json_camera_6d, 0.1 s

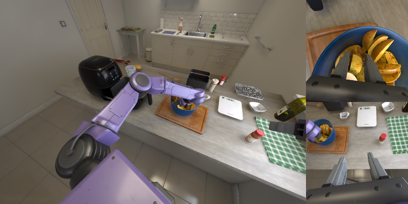R 398 80 304, 18 9 98, 96 21 -20, 50. L 183 2 767, -30 18 94, 81 -48 35, 36. Base. Head 38 46. Camera 644, 0 -69 -72
{"right": {"position": [0.398, 0.080, 0.304], "rotation": [0.219, -0.975, 0.045, 0.959, 0.206, -0.196], "gripper": 0.050}, "left": {"position": [0.183, 0.002, 0.767], "rotation": [-0.510, -0.860, 0.004, 0.807, -0.477, 0.349], "gripper": 0.036}, "base": [0.000, 0.000, 0.000], "head": [0.669, 0.803]}

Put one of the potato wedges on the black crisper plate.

{"right": {"position": [0.398, 0.080, 0.304], "rotation": [0.218, -0.975, 0.046, 0.959, 0.206, -0.196], "gripper": 0.050}, "left": {"position": [0.183, 0.001, 0.767], "rotation": [-0.510, -0.860, 0.005, 0.807, -0.476, 0.349], "gripper": 0.033}, "base": [0.000, 0.000, 0.000], "head": [0.668, 0.803]}
